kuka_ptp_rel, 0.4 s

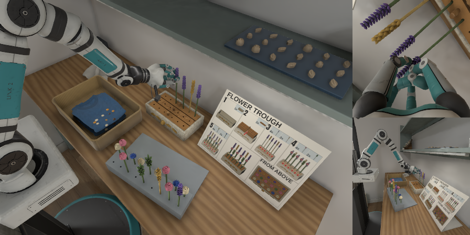R joints -11 27 121 37 -41 -110, 718 25 242, 89 -23 -38, 25 97 -1, 19, tips 0 -11 147, -10 3 116, 11 17 148, -12 17 148, 21 7 90. Torso joints 702. Base. Camera 181 -519 847, 46 46 -76, 72 -70 2

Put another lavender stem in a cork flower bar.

PTP_REL {A1 0.04, A2 2.41, A3 -0.40, A4 -1.39, A5 -1.61, A6 1.82}
GRIP(4.5)
